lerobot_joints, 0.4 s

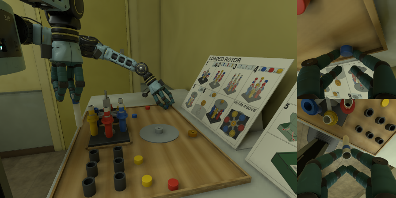R joints 101 58 -98 132 -79 93 -44, 327 -184 193, -11 -7 -99, 48 -88 1, 11, tips 18 -13 131, 19 14 131, -19 7 128, -19 -6 128. L joints 77 21 -108 46 -66 27 66, 707 134 35, 52 -38 -76, 60 80 0, 21, tips 19 18 131, 19 -19 131, -19 -17 131, -19 16 131. Torso joints 705. Base. Camera 449 -638 301, 19 94 -28, 98 -21 -3
{"right_j1.pos": 101.3, "right_j2.pos": 57.7, "right_j3.pos": -97.5, "right_j4.pos": 132.4, "right_j5.pos": -79.3, "right_j6.pos": 92.8, "right_j7.pos": -44.3, "right_grip.pos": 10, "right_thumb_x.pos": 18.5, "right_thumb_y.pos": -13.4, "right_thumb_z.pos": 130.7, "right_index_x.pos": 18.6, "right_index_y.pos": 14.1, "right_index_z.pos": 131.3, "right_middle_x.pos": -18.6, "right_middle_y.pos": 6.6, "right_middle_z.pos": 128.1, "right_ring_x.pos": -18.6, "right_ring_y.pos": -6.1, "right_ring_z.pos": 128.1, "left_j1.pos": 77.2, "left_j2.pos": 21.3, "left_j3.pos": -107.7, "left_j4.pos": 45.7, "left_j5.pos": -65.8, "left_j6.pos": 27.2, "left_j7.pos": 65.7, "left_grip.pos": 19, "left_thumb_x.pos": 18.6, "left_thumb_y.pos": 18.5, "left_thumb_z.pos": 130.9, "left_index_x.pos": 18.6, "left_index_y.pos": -18.6, "left_index_z.pos": 131.0, "left_middle_x.pos": -18.6, "left_middle_y.pos": -16.6, "left_middle_z.pos": 130.5, "left_ring_x.pos": -18.6, "left_ring_y.pos": 16.4, "left_ring_z.pos": 130.6, "t1.pos": 705.1, "forward.pos": 0.0, "left.pos": 0.0, "turn_left.pos": 0.0}

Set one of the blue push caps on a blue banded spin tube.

{"right_j1.pos": 103.3, "right_j2.pos": 36.7, "right_j3.pos": -93.9, "right_j4.pos": 122.0, "right_j5.pos": -72.2, "right_j6.pos": 91.7, "right_j7.pos": -29.2, "right_grip.pos": 0, "right_thumb_x.pos": 18.5, "right_thumb_y.pos": -4.3, "right_thumb_z.pos": 127.5, "right_index_x.pos": 18.6, "right_index_y.pos": 0.1, "right_index_z.pos": 126.0, "right_middle_x.pos": -18.6, "right_middle_y.pos": 2.4, "right_middle_z.pos": 126.1, "right_ring_x.pos": -18.6, "right_ring_y.pos": -1.9, "right_ring_z.pos": 126.0, "left_j1.pos": 76.7, "left_j2.pos": 21.1, "left_j3.pos": -106.8, "left_j4.pos": 44.7, "left_j5.pos": -65.2, "left_j6.pos": 27.8, "left_j7.pos": 63.8, "left_grip.pos": 6, "left_thumb_x.pos": 18.6, "left_thumb_y.pos": 15.0, "left_thumb_z.pos": 130.2, "left_index_x.pos": 18.6, "left_index_y.pos": -13.9, "left_index_z.pos": 129.4, "left_middle_x.pos": -18.6, "left_middle_y.pos": -12.3, "left_middle_z.pos": 129.8, "left_ring_x.pos": -18.6, "left_ring_y.pos": 12.1, "left_ring_z.pos": 129.9, "t1.pos": 705.4, "forward.pos": 0.0, "left.pos": 0.0, "turn_left.pos": 0.0}
